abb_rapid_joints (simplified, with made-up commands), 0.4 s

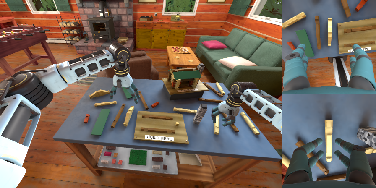R joints 81 33 -89 46 -93 82 116, 615 -321 50, 0 0 -100, 23 97 0, 30, tips 19 -24 131, 19 23 131, -19 23 131, -19 -23 131. L joints 93 40 -84 85 -88 98 -45, 533 199 192, 0 0 -100, 0 -100 0, 112, tips 19 66 131, 19 -66 131, -19 -66 131, -19 66 131. Torso joints 666. Base. Head 13 40. Camera 137 20 575, 74 18 -65, 23 -97 0
T_ROB_R: MoveAbsJ [80.8,32.9,-88.7,45.7,-93.0,81.8,116.4], v10, fine, tool0;
T_ROB_R: g_MoveTo 30.4;
T_ROB_R: Set_thumb [18.6,-23.5,131.3];
T_ROB_R: Set_index [18.6,23.1,130.9];
T_ROB_R: Set_middle [-18.6,23.1,130.9];
T_ROB_R: Set_ring [-18.6,-23.1,130.9];
T_ROB_L: MoveAbsJ [93.1,40.2,-84.0,85.0,-88.4,98.1,-45.0], v10, fine, tool0;
T_ROB_L: g_MoveTo 111.7;
T_ROB_L: Set_thumb [18.6,66.1,131.0];
T_ROB_L: Set_index [18.6,-66.1,131.0];
T_ROB_L: Set_middle [-18.6,-66.1,131.0];
T_ROB_L: Set_ring [-18.6,66.1,131.0];
Set_torso [666.3];
Set_base [0.0,0.0,0.0];
Set_head [13.4,40.4];

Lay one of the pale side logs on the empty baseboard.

T_ROB_R: MoveAbsJ [77.7,31.6,-88.9,43.3,-93.3,78.2,115.7], v80, fine, tool0;
T_ROB_R: g_MoveTo 30.9;
T_ROB_R: Set_thumb [18.6,-23.7,131.3];
T_ROB_R: Set_index [18.6,23.6,131.5];
T_ROB_R: Set_middle [-18.6,23.6,131.5];
T_ROB_R: Set_ring [-18.6,-23.6,131.5];
